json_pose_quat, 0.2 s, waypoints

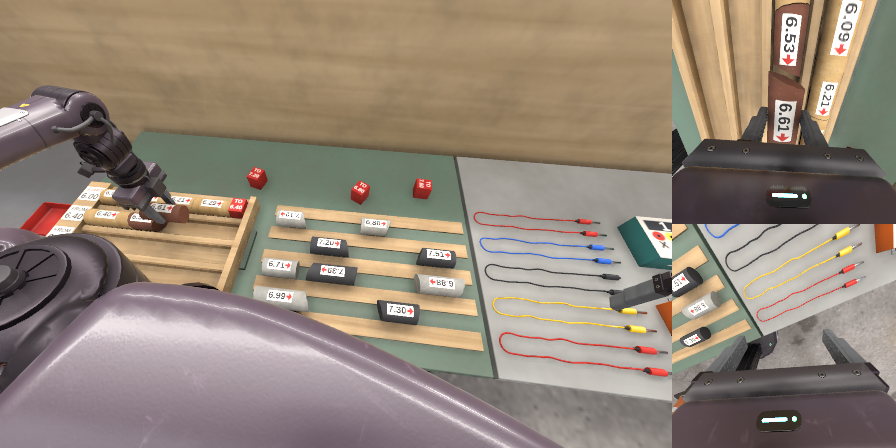R 408 -368 257, 0 0 -100, -1 -100 0, 110. L 279 606 107, 0 0 -100, 95 32 0, 47. Base. Head 26 57. Camera 117 33 653, 49 24 -84, 43 -90 0
{"right": {"position": [0.408, -0.368, 0.257], "rotation": [0.001, 1.000, -0.004, 0.000], "gripper": 0.110}, "left": {"position": [0.279, 0.606, 0.107], "rotation": [0.001, -0.582, -0.813, 0.000], "gripper": 0.047}, "base": [0.000, 0.000, 0.000], "head": [0.450, 0.994]}

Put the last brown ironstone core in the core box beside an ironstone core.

{"right": {"rotation": [0.000, 1.000, -0.004, 0.000]}, "left": {"position": [0.280, 0.606, 0.103], "gripper": 0.030}}
